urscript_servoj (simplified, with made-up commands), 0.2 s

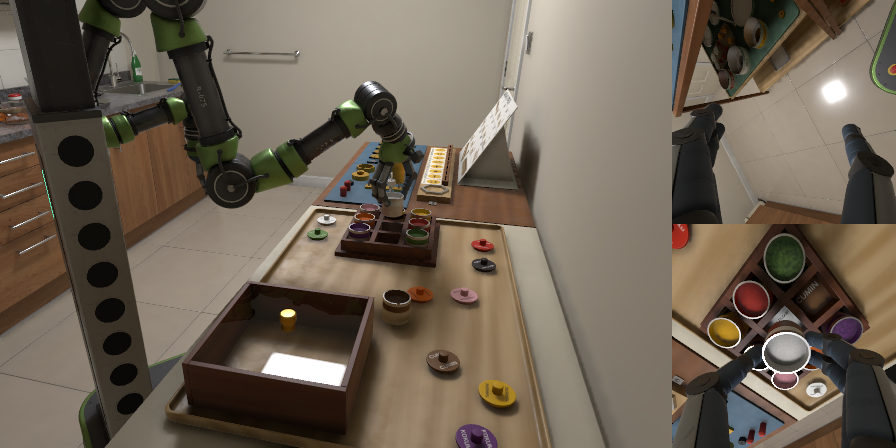R joints 23 5 117 16 -86 159, 499 -371 123, -1 0 -100, -100 -3 1, 42, tips 0 -28 145, 12 30 147, -12 30 146. L joints -1 -35 139 0 -109 1, 308 219 56, 57 0 -82, -82 0 -57, 126, tips 0 75 145, 12 -74 147, -12 -74 147. Torso joints 642. Base. Camera -215 -1165 510, 52 76 -40, 82 -57 1
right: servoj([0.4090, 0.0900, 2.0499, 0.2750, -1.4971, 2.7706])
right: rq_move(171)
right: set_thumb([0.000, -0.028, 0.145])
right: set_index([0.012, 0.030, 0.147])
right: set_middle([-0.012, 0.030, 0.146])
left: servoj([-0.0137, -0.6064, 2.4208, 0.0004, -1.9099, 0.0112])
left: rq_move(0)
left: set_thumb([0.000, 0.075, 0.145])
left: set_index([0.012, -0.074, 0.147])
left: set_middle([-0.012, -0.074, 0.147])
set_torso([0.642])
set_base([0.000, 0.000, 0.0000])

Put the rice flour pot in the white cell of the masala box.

right: servoj([0.4081, 0.0805, 2.0362, 0.2775, -1.4739, 2.7651])
right: rq_move(201)
right: set_thumb([0.000, -0.013, 0.141])
right: set_index([0.012, 0.017, 0.143])
right: set_middle([-0.012, 0.017, 0.143])
left: servoj([-0.0127, -0.6064, 2.4206, 0.0007, -1.9096, 0.0103])
set_base([0.000, 0.000, 0.0002])
